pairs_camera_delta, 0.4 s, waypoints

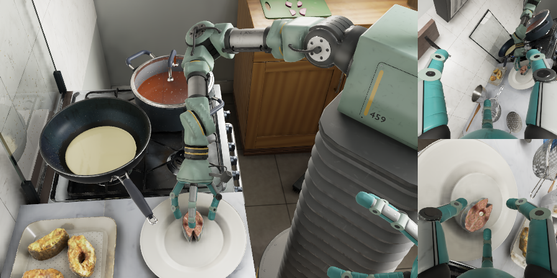R -38 197 1041, -5 100 9, -89 0 -46, 79, tips 0 -49 146, 41 23 147, -41 23 147. L 227 131 627, -81 -38 44, 56 -34 75, 142, tips 0 82 147, 71 -41 147, -71 -41 147. Camera 960, 0 -68 -73

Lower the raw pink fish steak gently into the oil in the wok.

R: position x=+0 y=+18 z=+7 rotation rx=+0.0 ry=-0.1 rz=+0.2 grip=-30 thumb thumb_x=+0 thumb_y=+17 thumb_z=+0 index index_x=-15 index_y=-9 index_z=+0 middle middle_x=+9 middle_y=-5 middle_z=+0 | L: position x=+1 y=+0 z=+0 rotation rx=+0.0 ry=-0.1 rz=+0.1
